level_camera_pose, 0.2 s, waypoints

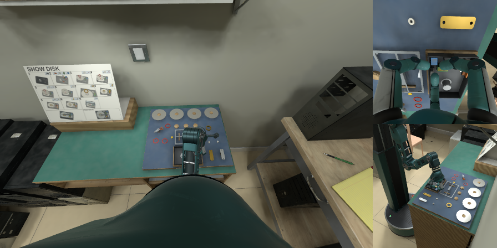R 54 672 326, 1 100 0, -44 0 -90, 23, tips 0 -20 137, 17 10 137, -17 10 136. Base. Head 7 54. Camera 1576, 0 81 59, 100 0 0
R513668331501600500456500410023t500500500i500500500m500500500 B500500500 E500500

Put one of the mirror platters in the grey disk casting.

R513667331501600500456500410023m501500500
